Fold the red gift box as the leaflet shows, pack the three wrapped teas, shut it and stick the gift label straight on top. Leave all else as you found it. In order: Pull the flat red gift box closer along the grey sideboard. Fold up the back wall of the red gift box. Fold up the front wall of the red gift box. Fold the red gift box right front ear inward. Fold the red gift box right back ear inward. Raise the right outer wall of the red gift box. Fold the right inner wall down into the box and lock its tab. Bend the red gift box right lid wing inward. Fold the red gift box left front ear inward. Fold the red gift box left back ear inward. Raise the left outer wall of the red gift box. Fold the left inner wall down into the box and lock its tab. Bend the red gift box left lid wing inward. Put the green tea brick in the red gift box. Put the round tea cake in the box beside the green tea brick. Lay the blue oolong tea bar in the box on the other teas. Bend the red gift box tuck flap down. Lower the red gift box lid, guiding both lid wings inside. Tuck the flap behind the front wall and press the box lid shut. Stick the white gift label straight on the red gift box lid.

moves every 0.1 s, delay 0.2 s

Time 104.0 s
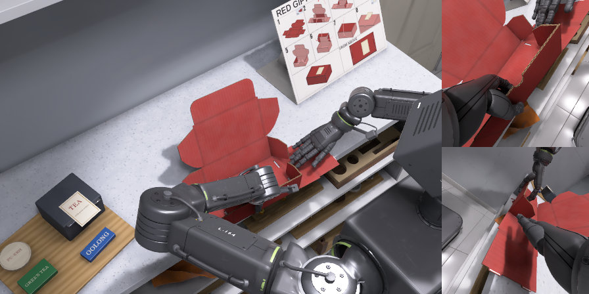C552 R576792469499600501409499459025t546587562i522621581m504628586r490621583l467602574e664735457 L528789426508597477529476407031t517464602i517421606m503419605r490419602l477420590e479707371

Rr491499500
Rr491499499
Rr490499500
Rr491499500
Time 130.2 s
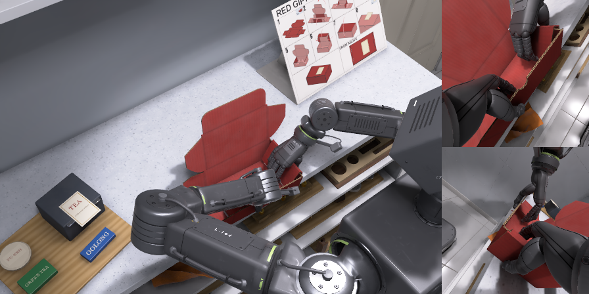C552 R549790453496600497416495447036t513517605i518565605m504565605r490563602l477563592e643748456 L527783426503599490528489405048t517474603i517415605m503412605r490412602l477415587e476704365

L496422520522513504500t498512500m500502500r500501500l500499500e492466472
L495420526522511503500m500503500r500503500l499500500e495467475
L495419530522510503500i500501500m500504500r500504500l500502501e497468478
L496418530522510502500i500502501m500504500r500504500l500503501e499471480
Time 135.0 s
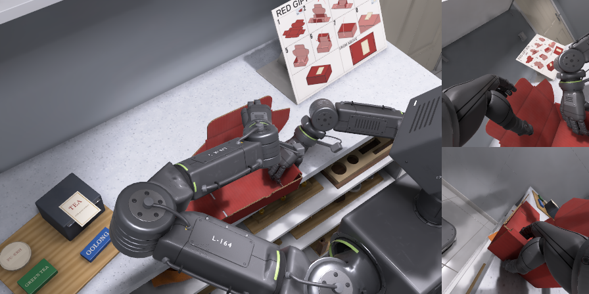C552 R550790452496600497416495447036t513517605i518565605m504566605r490563603l477563592e643748456 L529733439500595532501532405070t513502605i517419606m503419605r490418602l477420590e474682354

L489575474484489498500
L491574475482489498500e500533512
L495572479477490497500e505526521
L498570484473491496500e509520529
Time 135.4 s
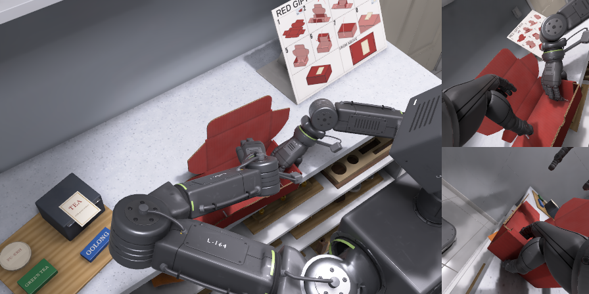C552 R550790453496600497416495447036t513517605i518565605m504566605r490563603l477563592e643748456 L525757430499599517513517402070t513502605i517419606m503419605r490418602l477420590e473694356

L499564493470492495500e514514537
L500557501471493494500e516512539
L499546504479495495500
L500536504
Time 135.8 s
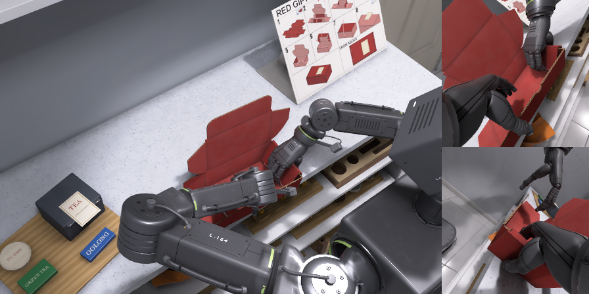C552 R550790453496600497416495447036t513517605i518565605m504566605r490563603l477563592e643748456 L524780425503599487523487404070t513502605i517419606m503419605r490418602l477420590e476700366

L500522502
hold
hold
Li501497500
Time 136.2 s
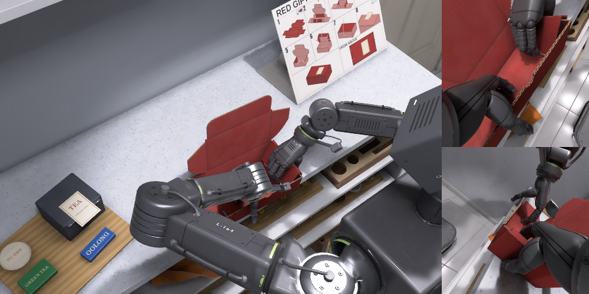C552 R550790452496600497416495447036t513517605i518565605m504566605r490563603l477563592e643748456 L524789426508597475526474407068t513502605i517421606m503420605r490418602l477420590e479703370

Lm501498501
Li502495499
Lt501488500i501497500
Lt503478500i501497499
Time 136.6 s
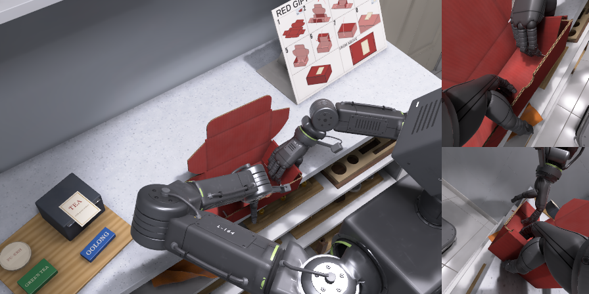C552 R550790452496600497416495447036t513517605i518565605m504566605r490563603l477563592e642748456 L524789426507597477526476407067t513502605i517423606m503421605r490418602l477420590e478704370

Lt503473500
Lt503476498
Lt502477496
Lt502479494m500498501
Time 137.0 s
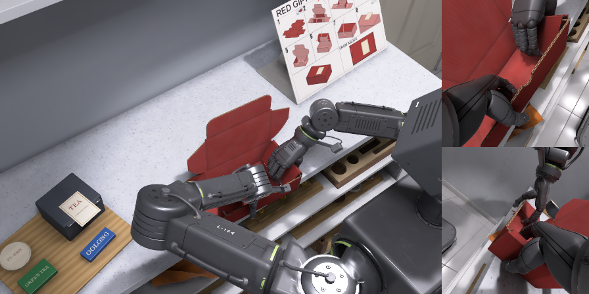C552 R550790452496600497416495447036t513517605i518565605m504566605r490563603l477563592e642748456 L524790426507597477526476407042t516477605i517423605m504421605r490418602l477420590e478704370

hold
hold
hold
hold
